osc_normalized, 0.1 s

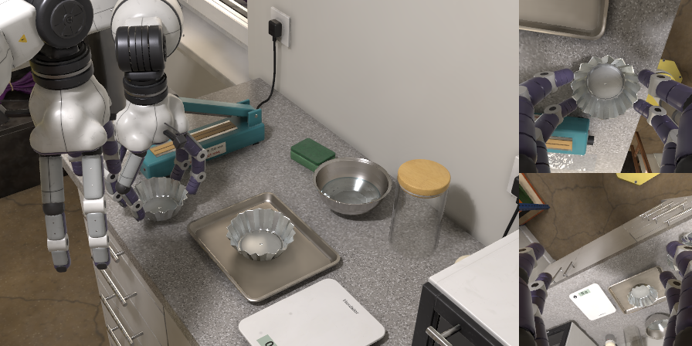R 665 -70 271, 0 0 -100, -38 92 0, 202, tips 29 -117 235, 29 116 235, -29 116 235, -29 -116 235. L 627 238 61, 0 0 -100, -54 -84 0, 107, tips 30 67 234, 29 -66 234, -29 -66 234, -29 66 234. Camera 1192 -824 987, -24 76 -60, 95 30 -1

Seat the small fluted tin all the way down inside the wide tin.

[0.000, 0.000, 0.000, 0.000, 0.000, 0.000, -1.00, 0.000, 0.000, 0.000, 0.000, 0.000, 0.000, 0.000, 0.000, 0.000, 0.000, 0.000, 0.000, 0.089, -0.013, 0.093, 0.000, 0.000, 0.000, 0.08, 0.000, 0.000, 0.000, 0.000, 0.000, 0.000, 0.000, 0.000, 0.000, 0.000, 0.000, 0.000]
